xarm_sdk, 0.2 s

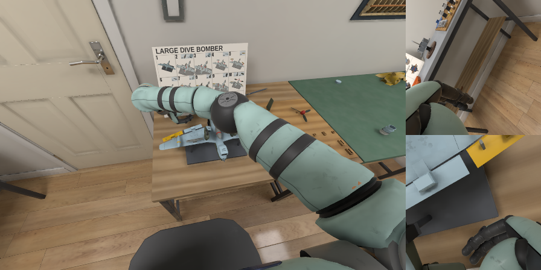R 583 -52 908, 38 -89 -24, -11 21 -97, 18, tips 12 24 104, 20 54 105, 5 54 105. L 147 556 903, -21 -1 -98, -15 -99 5, 81, tips 13 10 103, 18 -89 104, 3 -90 105. Base. Camera 148 -12 1339, 59 -13 -80, -18 -98 3
right.set_servo_cartesian([583.3, -51.6, 908.3, -103.7, -0.9, -156.7])
right.set_gripper_position(189)
right.move_thumb(12.3, 23.7, 104.1)
right.move_index(20.3, 54.3, 105.1)
right.move_middle(5.4, 54.2, 104.8)
left.set_servo_cartesian([147.1, 555.8, 903.1, 177.4, 12.1, -9.1])
left.set_gripper_position(850)
left.move_thumb(12.7, 10.3, 103.3)
left.move_index(17.8, -89.1, 104.3)
left.move_middle(3.4, -89.5, 105.2)
base.move(0.0, 0.0, 0.0)

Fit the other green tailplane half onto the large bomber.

right.set_servo_cartesian([573.2, -55.1, 918.4, -108.8, -0.9, -164.1])
right.set_gripper_position(188)
right.move_thumb(12.3, 23.8, 104.1)
right.move_index(20.3, 53.8, 105.1)
right.move_middle(5.4, 54.3, 104.7)
left.set_servo_cartesian([147.2, 556.1, 902.9, 177.4, 12.1, -9.1])
base.move(0.0, 0.1, 0.0)
